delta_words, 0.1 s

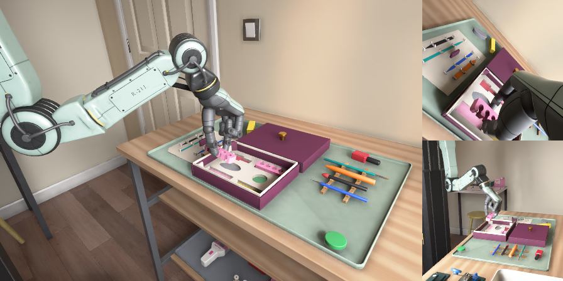R 4 324 604, -4 97 -24, 67 21 72, 12, tips 19 33 149, 21 76 151, 9 53 78, -14 51 69. Camera 422, -3 45 89, 100 7 0

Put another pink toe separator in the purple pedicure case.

R left 7 down 18 away 5 tipnear 2 tipleft 3 close 12t501507498i501493498m500500500r500500500
